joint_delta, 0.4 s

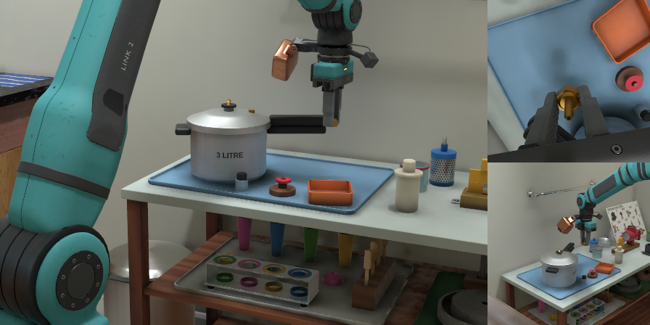R joints 25 21 98 0 60 -99, 748 -323 142, 0 0 -100, -96 28 0, 25. Camera -851 -455 488, 95 19 -27, 20 -98 1

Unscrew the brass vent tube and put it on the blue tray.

R535542502497455267496
